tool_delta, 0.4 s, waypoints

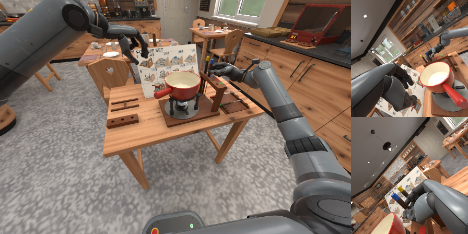R 190 268 611, -99 10 -5, -5 -5 100, 10, tips 16 33 124, 25 60 124, 6 59 125, -14 43 56. L -139 162 485, 23 94 24, -63 34 -70, 26, tips 17 -25 123, 25 -68 125, 6 -68 124, -13 -40 67. Base. Camera 1287, 0 71 70, 100 0 0

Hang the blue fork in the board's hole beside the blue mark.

R500500500500500500507t500495500i500505500m500504500r500500500 L500500500500500500499t500500500i500500500m500500500r500500500
